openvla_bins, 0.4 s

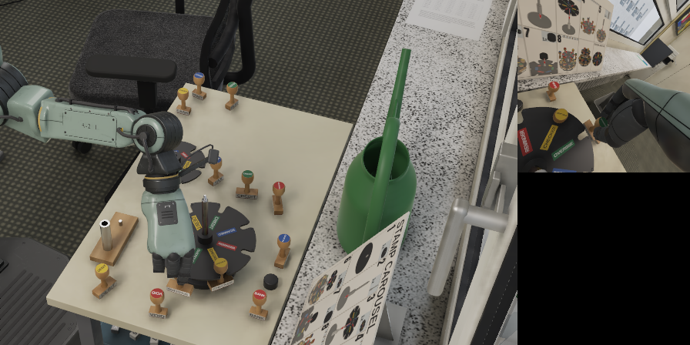R -145 178 1501, -5 71 71, 18 70 -69, 11, tips 20 35 149, 21 74 151, 8 55 76, -13 52 67. Camera 2032, 4 -71 -70

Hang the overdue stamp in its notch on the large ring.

128 134 136 128 128 128 0 128 128 128 128 128 128 128 128 128 128 128 128
